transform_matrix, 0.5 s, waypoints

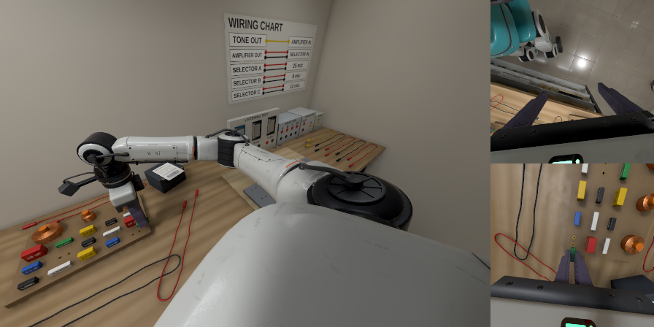R 540 -226 917, 0 0 -100, 89 -46 0, 11. L 270 330 1143, 0 0 -100, 0 100 0, 128. Base. Head -64 35. Camera 108 -79 1358, 36 -74 -57, -90 -44 0
right matrix: 0.458 0.889 0.004 0.540 0.889 -0.458 -0.002 -0.226 0.000 0.004 -1.000 0.917; gripper: 0.011
left matrix: -1.000 0.000 0.000 0.270 0.000 1.000 0.000 0.330 0.000 0.000 -1.000 1.143; gripper: 0.128
base: 0.000 0.000 0.000
head: -1.121 0.607

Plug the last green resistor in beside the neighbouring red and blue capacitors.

right matrix: 0.458 0.889 0.003 0.550 0.889 -0.458 -0.001 -0.206 0.000 0.003 -1.000 0.913; gripper: 0.000
head: -1.119 0.607
